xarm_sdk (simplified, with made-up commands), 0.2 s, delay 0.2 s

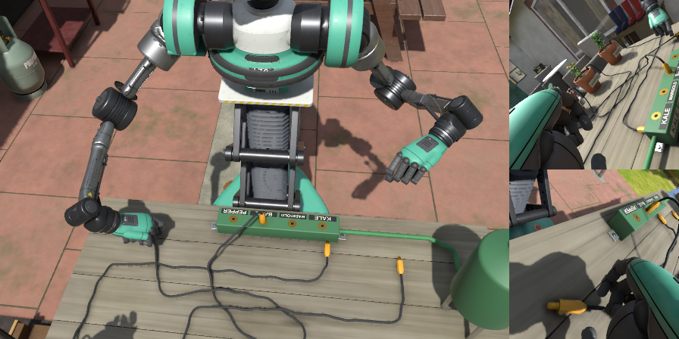R 517 -287 22, 0 -1 -100, -36 93 0, 24, tips 16 20 107, 16 75 108, 6 43 74, -10 40 66, -21 39 60. L 402 347 197, 28 -30 -91, -61 68 -41, 18, tips 17 -24 106, 17 -70 108, 6 -43 74, -10 -40 66, -21 -39 60. Base. Camera 1066 112 1035, -62 -10 -78, -11 99 -4
right.set_servo_cartesian([516.9, -287.1, 22.4, -179.7, -0.3, -159.1])
right.set_gripper_position(209)
right.move_thumb(16.2, 20.4, 106.8)
right.move_index(16.4, 74.6, 107.7)
right.move_middle(5.9, 43.4, 73.8)
right.move_ring(-10.0, 40.3, 65.9)
right.move_little(-21.4, 39.3, 59.6)
left.set_servo_cartesian([401.7, 347.1, 196.6, -155.8, 0.7, -138.1])
left.set_gripper_position(156)
left.move_thumb(17.2, -24.0, 106.4)
left.move_index(16.9, -69.7, 107.9)
left.move_middle(6.3, -43.5, 74.4)
left.move_ring(-9.9, -40.1, 66.3)
left.move_little(-21.4, -39.3, 59.7)
base.move(0.0, 0.0, 0.0)

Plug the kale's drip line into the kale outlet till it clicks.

right.set_servo_cartesian([506.8, -288.0, 21.5, -179.5, -0.8, -142.6])
right.set_gripper_position(166)
right.move_thumb(16.5, 22.9, 106.0)
right.move_index(16.6, 70.2, 107.5)
right.move_middle(5.9, 43.4, 74.8)
right.move_ring(-10.0, 40.3, 66.9)
right.move_little(-21.4, 39.3, 60.1)
left.set_servo_cartesian([401.3, 347.7, 195.4, -155.7, 0.7, -138.0])
left.set_gripper_position(159)
left.move_thumb(17.2, -23.9, 106.4)
left.move_index(16.5, -69.8, 107.9)
left.move_middle(6.3, -44.0, 73.8)
left.move_ring(-10.0, -40.9, 66.3)
left.move_little(-21.0, -39.3, 59.0)
base.move(0.0, -0.1, 0.0)
